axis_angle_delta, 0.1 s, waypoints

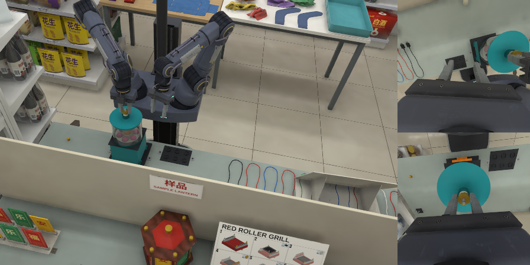R 332 -85 330, 1 0 -100, 2 100 0, 29. L 361 79 383, 19 -7 -98, -34 -94 0, 48. Base. Camera 1426 352 1457, -68 -5 -74, -16 98 8

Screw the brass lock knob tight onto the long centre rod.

right position: 0.1 -0.2 0.0; rotation: 0.00 0.00 -1.00 51.2; gripper: 0.0
left position: 0.0 0.0 0.0; rotation: 0.43 0.16 -0.89 0.7
base: 0.0 0.0 0.0
